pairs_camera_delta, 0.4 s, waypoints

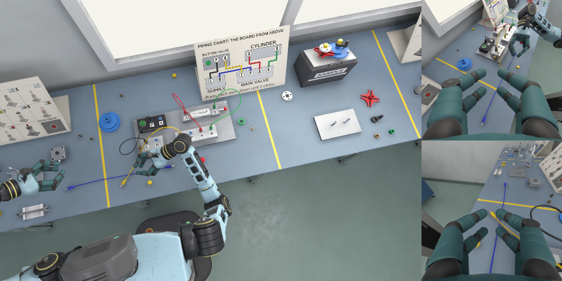R -291 117 1190, -81 48 33, -42 -87 25, 13, tips 19 -15 131, 19 15 131, -19 15 131, -19 -15 131. L -543 109 1019, 60 -31 73, 64 74 -21, 18, tips 19 17 131, 19 -17 131, -19 -17 131, -19 17 131. Base. Camera 1302, 0 -28 -96

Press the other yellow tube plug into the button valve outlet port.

R: position x=-86 y=+43 z=+44 rotation rx=+0.2 ry=-4.1 rz=-14.6 thumb thumb_x=+0 thumb_y=-1 thumb_z=+1 index index_x=+0 index_y=+0 index_z=+0 middle middle_x=+0 middle_y=+0 middle_z=+0 ring ring_x=+0 ring_y=+0 ring_z=+0 | L: position x=+0 y=+0 z=+0 rotation rx=+0.2 ry=+0.1 rz=+0.2 grip=-1 thumb thumb_x=+0 thumb_y=+0 thumb_z=+0 index index_x=+0 index_y=+0 index_z=+0 middle middle_x=+0 middle_y=+0 middle_z=+0 ring ring_x=+0 ring_y=+0 ring_z=+0 | base forward=+0 left=-1 turn_left=+0.0
